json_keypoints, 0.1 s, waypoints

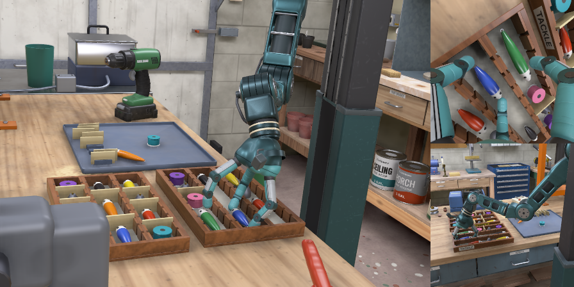R 306 499 35, 39 9 -91, 63 -75 20, 94, tips 0 -56 153, 47 27 152, -48 28 153. Base. Camera 538 1486 490, -18 -94 -30, -98 16 8
{"arm": {"points": [258.2, 488.4, 144.9, 269.9, 542.2, 24.1, 341.2, 456.4, 46.3], "thumb": [0.0, -55.7, 152.6], "index": [47.3, 27.3, 152.4], "middle": [-47.9, 27.7, 152.7]}, "base": [0.0, 0.0, 0.000]}

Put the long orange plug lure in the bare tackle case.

{"arm": {"points": [265.6, 463.7, 152.9, 271.1, 543.0, 46.4, 343.9, 455.2, 45.9], "thumb": [0.0, -56.0, 152.6], "index": [48.1, 27.3, 152.3], "middle": [-48.0, 27.6, 152.7]}}
